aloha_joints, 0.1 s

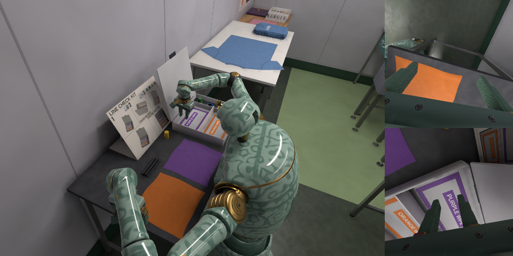R joints 128 62 -109 109 -121 111 -69, 509 -342 903, 2 -11 -99, 98 -21 4, 32. L joints 143 72 -113 120 147 -119 -3, 437 342 957, -2 1 -100, 100 0 -2, 110. Torso joints 186. Base. Camera 124 668 1765, 23 -71 -66, -93 -36 6
[2.496, 1.248, -1.964, 2.089, 2.567, -2.081, -0.047, 1.00, 2.235, 1.077, -1.902, 1.898, -2.116, 1.939, -1.204, 0.29, 0.186, 0.000, 0.000, 0.000]

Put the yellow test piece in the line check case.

[2.495, 1.249, -1.964, 2.088, 2.567, -2.080, -0.048, 1.00, 2.154, 0.967, -1.811, 1.884, -2.061, 1.912, -0.930, 0.29, 0.186, 0.000, 0.000, 0.000]
